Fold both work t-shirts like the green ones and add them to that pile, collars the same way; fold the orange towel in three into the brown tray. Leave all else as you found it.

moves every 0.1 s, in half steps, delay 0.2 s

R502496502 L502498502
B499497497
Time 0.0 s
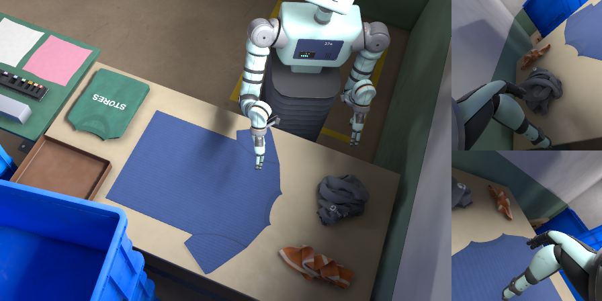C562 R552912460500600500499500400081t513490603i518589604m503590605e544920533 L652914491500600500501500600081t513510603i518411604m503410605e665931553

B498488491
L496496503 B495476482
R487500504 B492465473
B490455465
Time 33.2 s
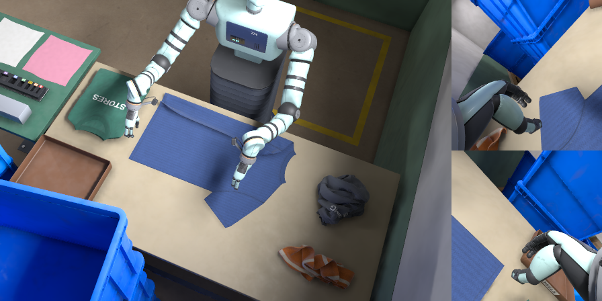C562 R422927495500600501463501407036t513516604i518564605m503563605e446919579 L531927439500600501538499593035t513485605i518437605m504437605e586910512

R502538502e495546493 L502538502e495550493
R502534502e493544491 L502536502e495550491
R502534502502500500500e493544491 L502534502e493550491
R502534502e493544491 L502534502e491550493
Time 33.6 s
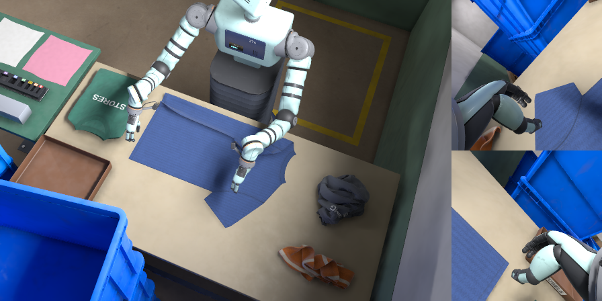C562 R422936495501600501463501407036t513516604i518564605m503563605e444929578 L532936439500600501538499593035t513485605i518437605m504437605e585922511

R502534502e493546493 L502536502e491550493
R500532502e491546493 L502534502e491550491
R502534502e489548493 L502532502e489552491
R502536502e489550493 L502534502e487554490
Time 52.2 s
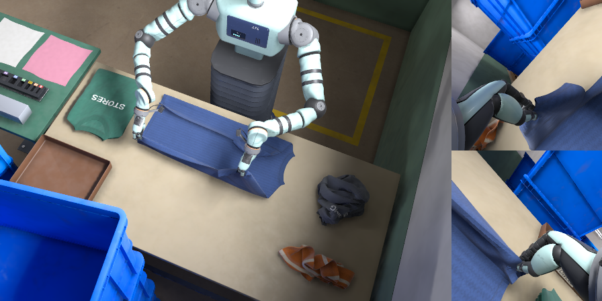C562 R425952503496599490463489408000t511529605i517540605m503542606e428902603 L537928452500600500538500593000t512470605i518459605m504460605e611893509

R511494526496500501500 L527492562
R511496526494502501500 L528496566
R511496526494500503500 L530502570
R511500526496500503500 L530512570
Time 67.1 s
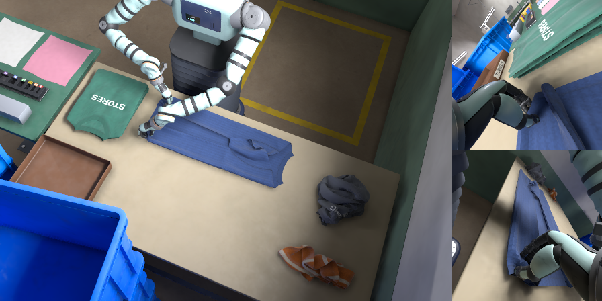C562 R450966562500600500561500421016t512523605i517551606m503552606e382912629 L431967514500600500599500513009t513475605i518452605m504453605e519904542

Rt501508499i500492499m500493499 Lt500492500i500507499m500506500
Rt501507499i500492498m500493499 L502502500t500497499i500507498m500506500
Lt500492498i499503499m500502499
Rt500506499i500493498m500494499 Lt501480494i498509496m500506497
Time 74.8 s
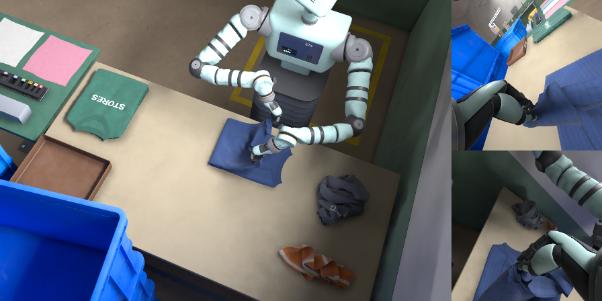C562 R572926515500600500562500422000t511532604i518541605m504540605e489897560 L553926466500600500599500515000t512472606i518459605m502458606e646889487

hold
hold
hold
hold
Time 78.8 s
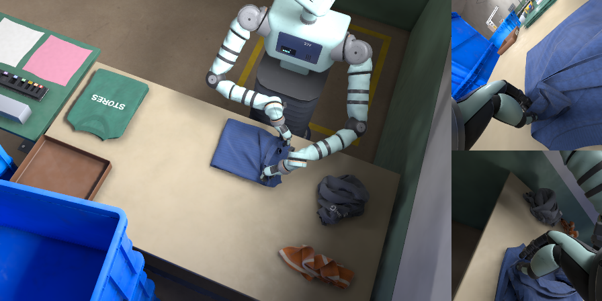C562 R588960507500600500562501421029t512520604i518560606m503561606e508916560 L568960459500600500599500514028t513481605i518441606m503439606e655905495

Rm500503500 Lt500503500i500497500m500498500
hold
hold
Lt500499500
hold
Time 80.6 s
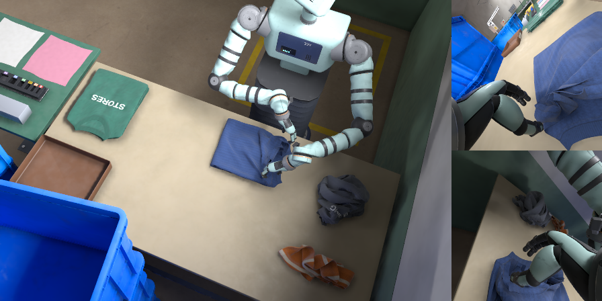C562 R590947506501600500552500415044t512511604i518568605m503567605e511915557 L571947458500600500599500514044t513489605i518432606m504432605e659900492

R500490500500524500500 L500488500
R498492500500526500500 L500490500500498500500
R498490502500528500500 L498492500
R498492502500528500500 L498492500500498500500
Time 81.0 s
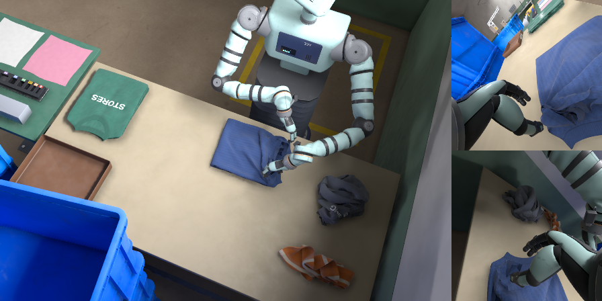C562 R590944506501600500538500407044t512511604i518568605m503567605e514916556 L571944457500600500599500514044t513489605i518432606m504432605e660898491

R496492500498528502500 L498492498
R494492497498528502500 L498492498500498500500
R492494497500530500500 L496492498
R492494497500530500500 L496492498
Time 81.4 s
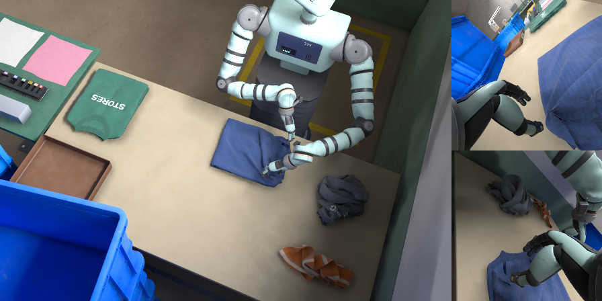C562 R590942505500600499517499401044t512511604i518568605m503567605e520920557 L571943457500600500599500516044t513489605i518432606m504432605e659897490

R490494497500528500500 L497492496500498500500
R489492495500528500500e526510505 L497492496
R487494494500528502500e528510505 L497494496
R487494494500528502500e529512508 L495494495498498500500
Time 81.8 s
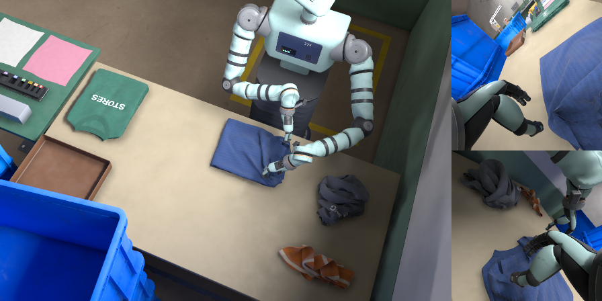C562 R587942504501600500492500400044t512511604i518568605m503567605e528924560 L570942455500600501599500517044t513489605i518432606m504432605e658896490

R484494496500530500500e529512510 L495494495
R483494494500530500500e529512512 L495494495
R481496494500528502500 L495494495500498500500
R479496493500528502500 L495494493
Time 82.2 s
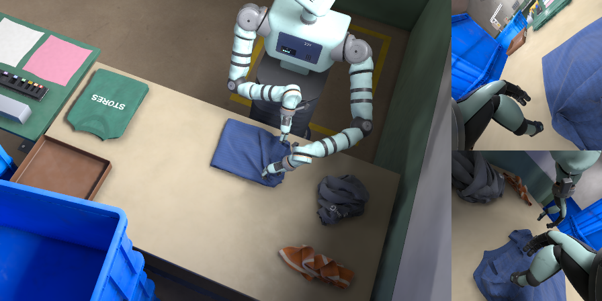C562 R584941502501600500470500405044t512511604i518568605m503567605e535927562 L569941453500600500598500518044t513489605i518432606m504432605e657896490

R477496493498528500500 L493494493
R475496493498528500500e516502502 L493494493500498500500
R473496493500530500500e509498495 L493494493
R471494492500530500500e507496493 L491496493
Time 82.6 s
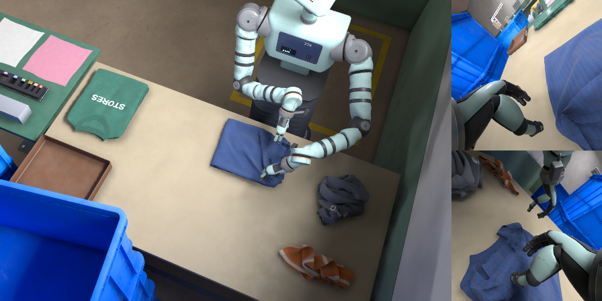C562 R580941500501600500452500412044t512511604i518568605m503567605e539929565 L568941452500600500598500519044t513489605i518432606m504432605e655895489

R469496492500528502500e507496495 L491496491500498500500
R466496494500528502500e505496495 L491494491
R465496494500528500500e505498495 L491494491
R463496491500528500500e505498495 L489496493498498500500
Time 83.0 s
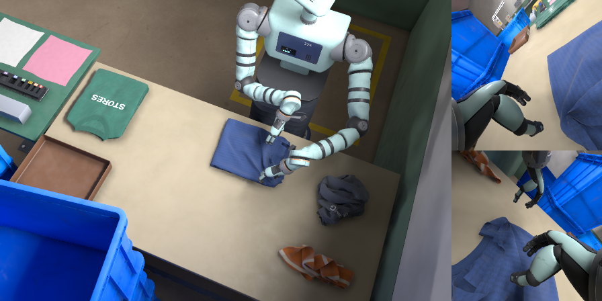C562 R573940498500600500434500425044t512511604i518568605m503567605e542929564 L566940449500600501598500520044t513489605i518432606m504432605e652894489

R461496493500528500500e503496494 L489496493
R459496493498528502500e500496496 L491496491500498500500
R461496493498526502500 L491496491
R462498495500522500500 L489496493
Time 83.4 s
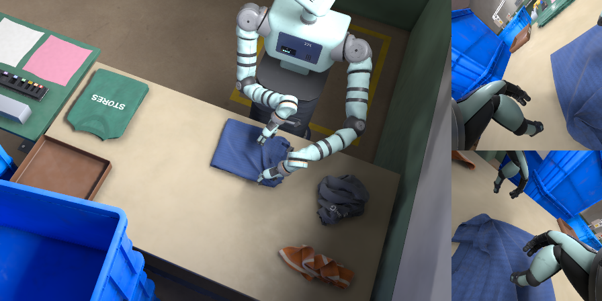C562 R565940495501600500419501441044t512511604i518568605m503567605e543928563 L564940447500600500598500521044t513489605i518432606m504432605e649894489

R464498496500520500500 L491496495
R466496496500518502500 L493496495498498500500
R470496496500516502500 L493496495
R474498499500514500500 L493496495
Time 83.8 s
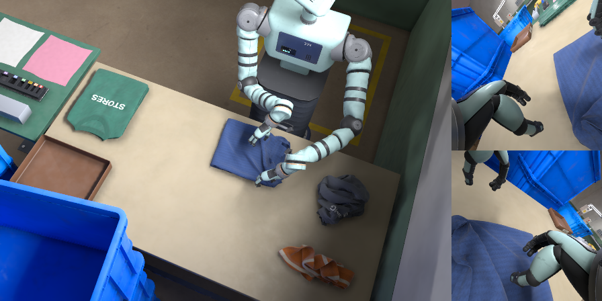C562 R556940494501600500410500456044t512511604i518568605m503567605e545928563 L562940445500600500598500522044t513489605i518432606m504432605e645893488

R476498499500512500500 L495496495
R480496500500510500500 L496496498
R484496500498508500500 L496496500500498500500
hold
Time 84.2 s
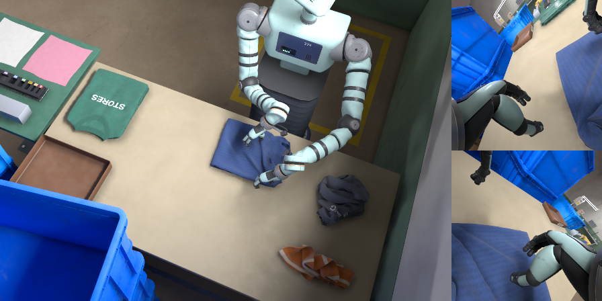C562 R550940492501600500406501466044t512511604i518568605m503567605e546928563 L561940443500600500597500523044t513489605i518432606m504432605e643892488

R498498502500502502500
hold
hold
B500500499
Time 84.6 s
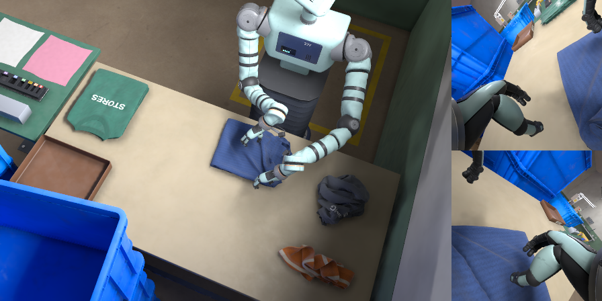C562 R549940492500600500405500469044t512511604i518568605m503567605e546928563 L560940443500600500597500523044t513489605i518432606m504432605e642892488

B499502492
B497505480
B495509466
B493512452
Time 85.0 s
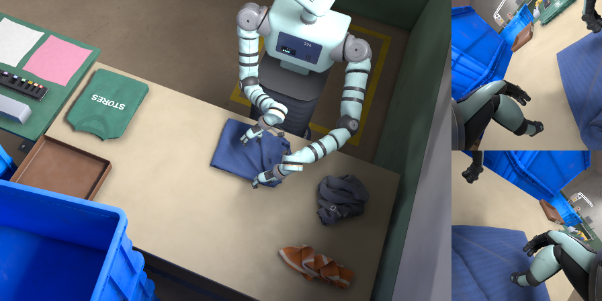C562 R548940493500600500405500470044t512511604i518568605m503567605e546928563 L558940443500600500598500522044t513489605i518432606m504432605e642892488

B492515442
B491517435
B491518430
B491519428
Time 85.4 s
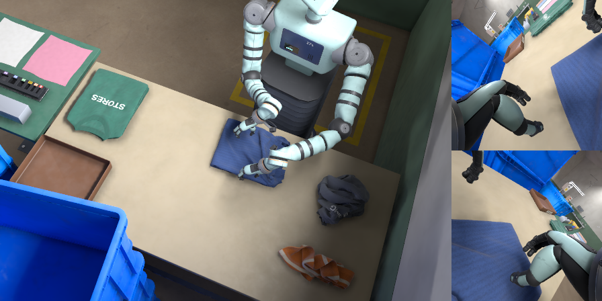C562 R539940505500600500401500488044t512511604i518568605m503567605e550928575 L540940454500600500600500504044t513489605i518432606m504432605e630892483

B491518430
R500496502 B492517435
B492515443
B493512454
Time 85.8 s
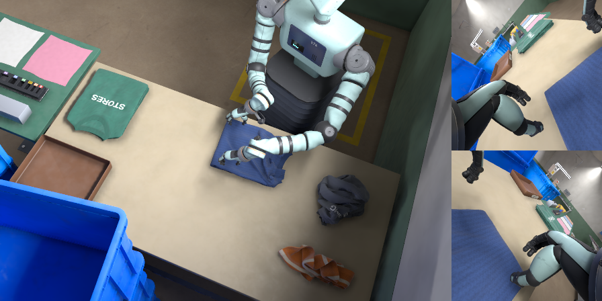C562 R532940519500600500400500507044t512511604i518568605m503567605e555928584 L523940469500600500599500485044t513489605i518432606m504432605e618892480

B496508467
B498505481
hold
hold
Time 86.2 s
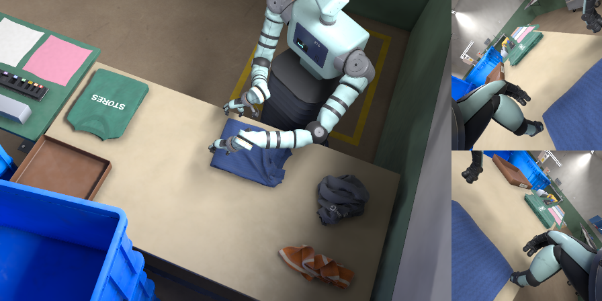C562 R529940529500600500402500520044t512511604i518568605m503567605e561928591 L514940480500600500596500472044t513489605i518432606m504432605e608892479

hold
hold
R501508504 L501508504
R500524502 L500522504
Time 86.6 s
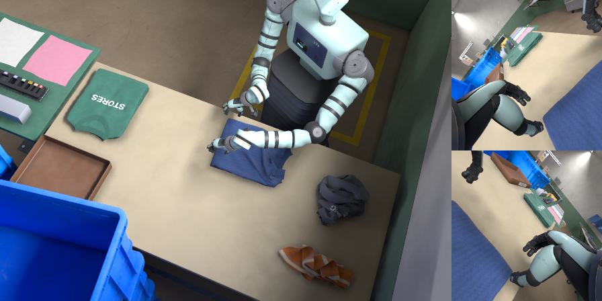C562 R528940529500600500402500520044t512511604i518568605m503567605e561928592 L513940480500600500596500472044t513489605i518432606m504432605e608892479

R496538503e461498519 L500536504
R496546503e459498521 L498546504
R495550505e469500520 L497552506
R495550505 L497552506
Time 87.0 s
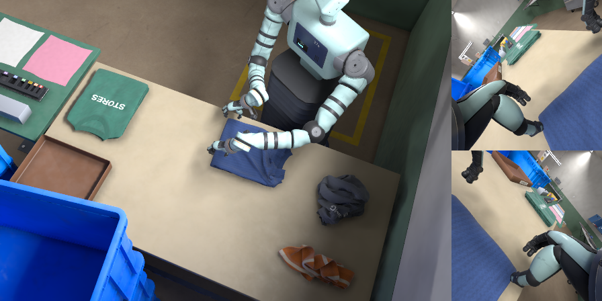C562 R528948529499600500402499520044t512511604i518568605m503567605e555928596 L513948481500600500596500472044t513489605i518432606m504432605e606895482

R498550504 L498550504
R498548504 L500548504498502500500
R496540503500502500500 L499538506
R498528504 L500526504
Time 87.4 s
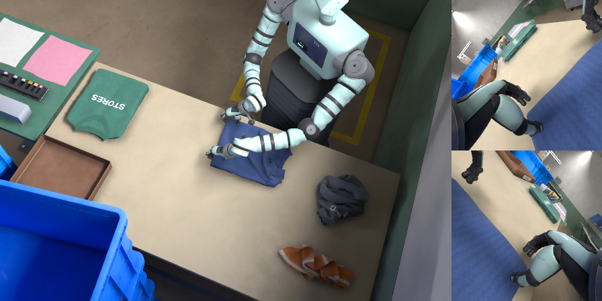C562 R527959530499600500402499520044t512511604i518568605m503567605e552928599 L512959481500600500596500471044t513489605i518432606m504432605e604898487

R500512502 L502512502500500502500
hold
hold
hold
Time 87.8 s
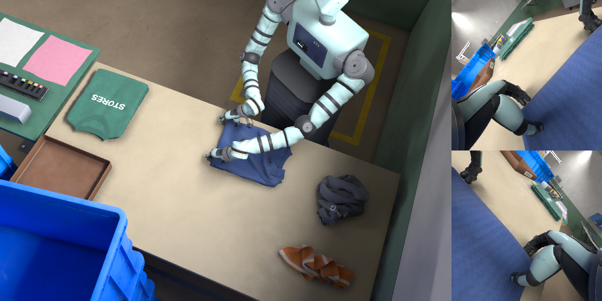C562 R526964530500600500402499521044t512511604i518568605m503567605e549928600 L512964482500600500596500471044t513489605i518432606m504432605e601900491

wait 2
R502498502 L502498502
R502500502t501501500 L502500502
R502502502 L502502502
R500502502 L502504502
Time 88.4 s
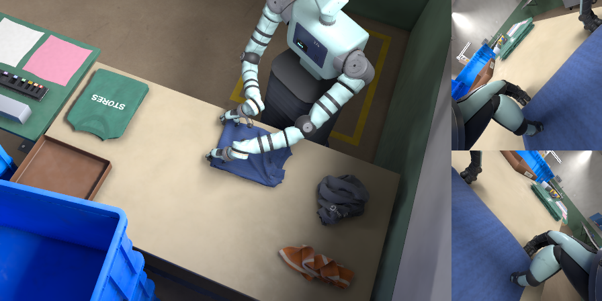C562 R526964530500600500402500521044t512511604i518568605m503567605e549928600 L512964482500600500596500471044t513489605i518432606m504432605e601900491

R500502502 L502504502
R502502500 L504504502i500500499
L504506502
hold
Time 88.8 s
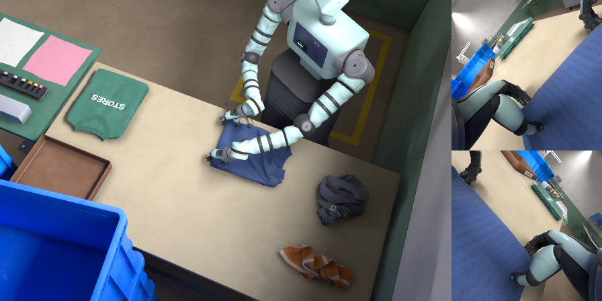C562 R526965530500600500402500521044t513511604i518568605m503567605e549928600 L512966482500600500596500471044t513489605i518432606m504432605e600900492

R500500502
hold
R500502500 Lt501499500
R500502500500500500500
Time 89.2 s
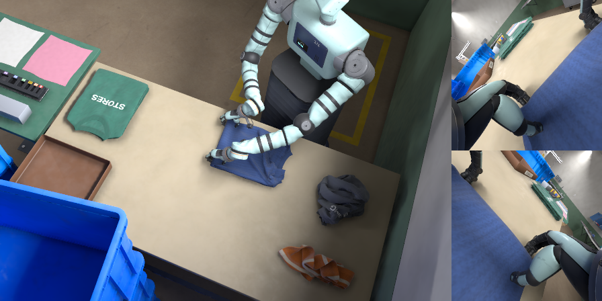C562 R526965530500600500402500521044t513511604i518568605m503567605e549927600 L512966482500600500596500471045t512489604i518432605m504432605e599900493

Rt501500500
R500500502 Lt502499500
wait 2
Rt500505500i500495500m500495500 Lt501495500i500505500m500505500
L504504502
Ri500495500m500495500 Lm500505500
Rt500505500i500496500m500495500 Li500504500m500505500
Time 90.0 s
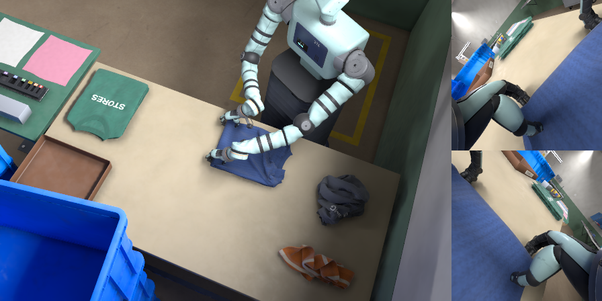C562 R526966530500600500402500521041t512512604i518566605m503565605e549927600 L512966482500600500596500471042t512489604i518434605m504434605e599900493

Ri500496500m500495500 Lt501495500i500504500m500505500
Ri500496500m500495500 Lt501499501m500505500
R500502502t500505500i500496500m500495500 Lt501500500i500504500m500505499
Ri500496500m500495500 Li500504500m500506500
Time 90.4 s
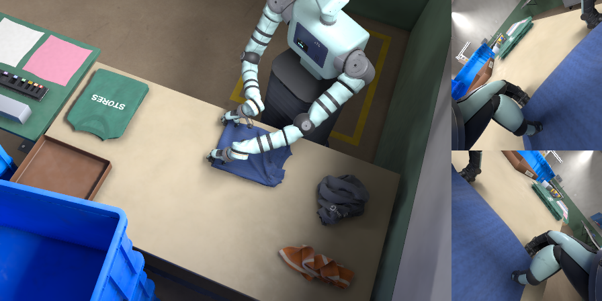C562 R527965530500600500402500521034t512514604i518560605m503559605e549927600 L512966482500600500596500471036t512488604i518439605m504440605e599900493

Rt501506500i500496500m500495500 L502506500
Ri500496500m500495500 L502504500i500504500m500505500
Rt501507500i500495500m500495500 Li500504500m500506499
Rt500502500i500495500m500495500 Li500504500m500506499
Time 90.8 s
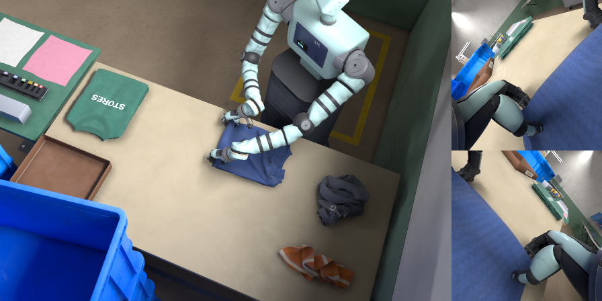C562 R527966530500600500402500521027t512515605i518556605m503553605e549927600 L512966482500600500596500471033t512490604i518443605m504445606e599899493

Ri500495500m500494500 Li500504500m500506499
Ri500495500m500494500 Li500504500m500505500
Ri500494500m500494500 L504506500i500505500m500505500
Ri500494499m500493499 Li500505500m500505500
